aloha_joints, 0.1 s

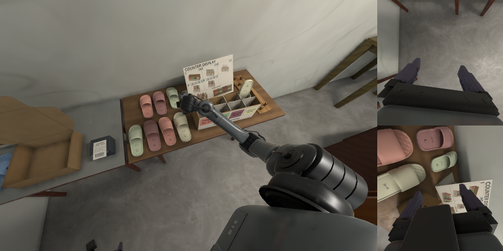R joints 10 29 -2 107 -23 -80 -24, 574 -411 970, 56 -36 -74, 60 -44 67, 94. L joints -29 7 0 133 31 -83 121, 326 328 867, 35 14 -93, -48 -82 -30, 94. Torso joints 469. Base. Head -49 60. Camera 204 -50 1586, 33 -37 -87, -75 -66 0
[-0.505, 0.124, -0.005, 2.323, 0.536, -1.451, 2.112, 1.00, 0.171, 0.510, -0.043, 1.863, -0.406, -1.400, -0.410, 1.00, 0.469, 0.000, 0.000, 0.000, -0.848, 1.051]

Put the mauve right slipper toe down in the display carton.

[-0.506, 0.121, -0.005, 2.323, 0.536, -1.451, 2.110, 1.00, 0.227, 0.444, -0.148, 1.833, -0.269, -1.476, -0.251, 1.00, 0.469, 0.000, 0.000, 0.000, -0.847, 1.051]
